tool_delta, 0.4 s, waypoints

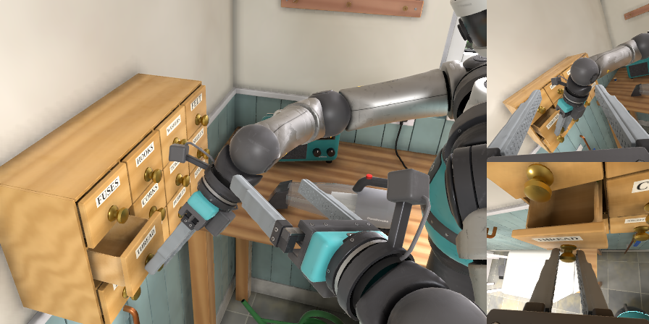R -122 476 491, -62 77 -17, 28 41 87, 23. L 39 277 401, -43 7 90, 86 31 39, 80. Camera 782, 1 52 85, 100 -1 0

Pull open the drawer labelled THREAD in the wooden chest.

R460500475499499499490 L500500500
